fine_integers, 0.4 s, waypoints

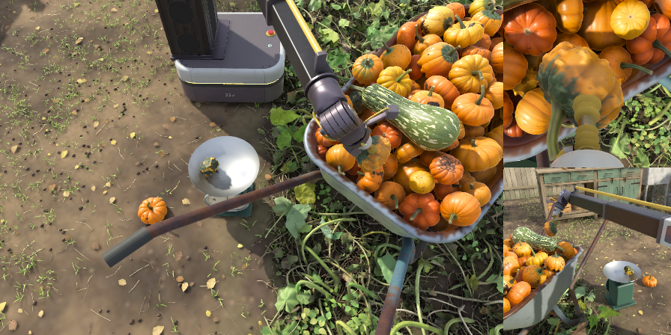R 493 -972 682, 59 17 -79, 48 -86 18, 0. Camera 244 -1461 1393, -7 51 -86, 100 6 -4
49333,-97191,68161,28471,8374,10244,0

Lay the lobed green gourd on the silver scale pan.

47307,-96402,68342,28711,7203,10636,0
